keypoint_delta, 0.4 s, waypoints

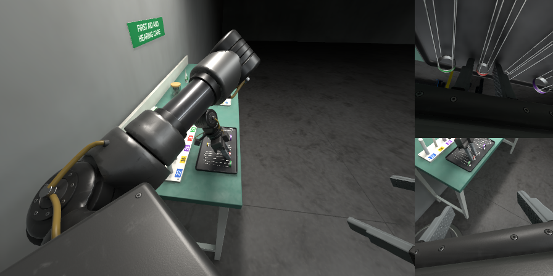R 292 257 136, -25 61 75, 82 -28 49, 110. L 93 523 517, 48 87 -4, 8 0 100, 33. Camera 544, 0 64 77, 100 0 0

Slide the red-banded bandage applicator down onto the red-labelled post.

R500500500 L500501500499501483502501517
